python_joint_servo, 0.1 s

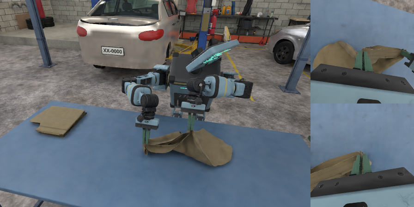R joints 135 31 -89 74 -99 82 44, 700 -210 932, 39 0 -92, 0 -100 0, 6. L joints 145 7 -88 69 82 -88 62, 652 4 1021, 47 0 -88, 0 -100 0, 3. Torso joints 288. Base. Camera 1405 -28 1588, -84 -16 -51, -20 98 2
right.servo_j([2.352, 0.539, -1.556, 1.289, -1.728, 1.430, 0.761])
right.gripper.move(0.006)
left.servo_j([2.524, 0.116, -1.541, 1.200, 1.435, -1.533, 1.082])
left.gripper.move(0.003)
torso.move(0.288)
base.move(0.000, 0.000, 0.000)

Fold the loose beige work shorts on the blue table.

right.servo_j([2.321, 0.498, -1.576, 1.244, -1.742, 1.429, 0.761])
right.gripper.move(0.007)
left.servo_j([2.510, 0.122, -1.543, 1.204, 1.433, -1.531, 1.081])
left.gripper.move(0.000)
